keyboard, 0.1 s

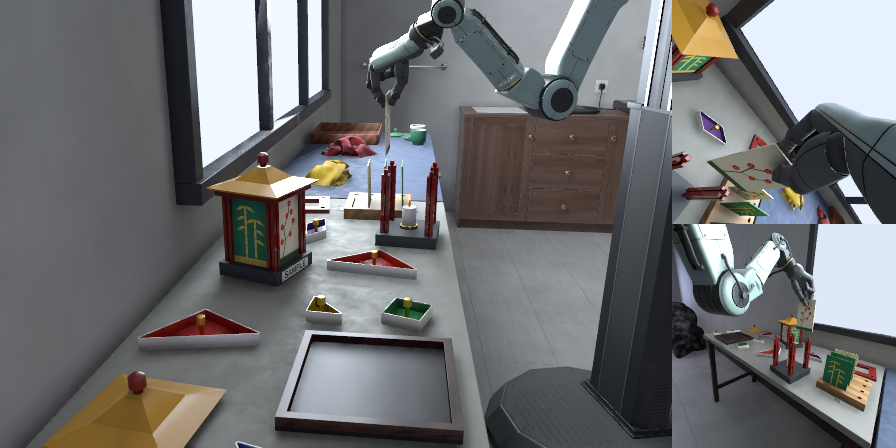R 128 158 1509, 4 90 44, -98 -6 20, 0, tips 20 48 149, 31 65 150, 8 66 150, -13 51 67. Base. Camera 515, 0 30 95, 100 0 0

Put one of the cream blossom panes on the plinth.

> d2 f6 s2
